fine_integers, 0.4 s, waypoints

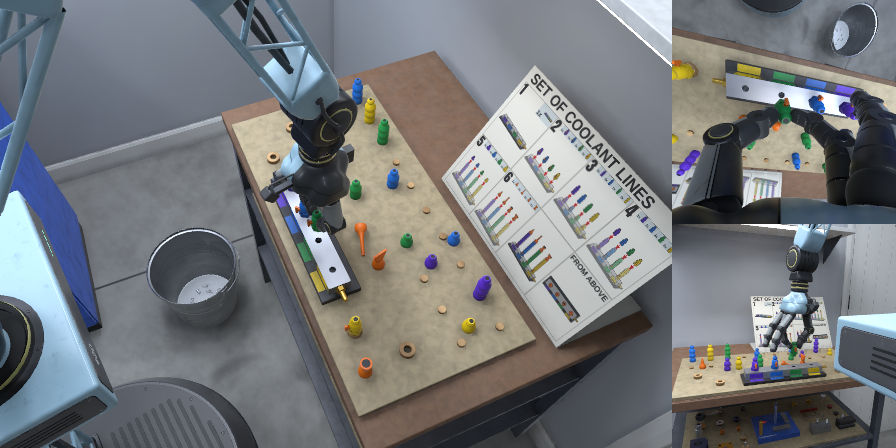R 581 49 135, 0 6 -100, 1 100 6, 13, tips 0 -19 175, 30 95 176, 0 17 177, -30 95 176. Base. Camera 298 -450 957, 30 47 -83, 84 -54 0
58060,4877,13549,-157,-31394,-901,1287,0,-1875,17462,3034,9464,17643,0,1742,17719,-3034,9536,17621,0,0,0

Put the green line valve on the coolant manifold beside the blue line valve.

58065,4835,13150,-155,-31291,-1186,21,0,721,16205,3034,9451,17653,0,-2251,15499,-3034,9493,17640,3,4,0
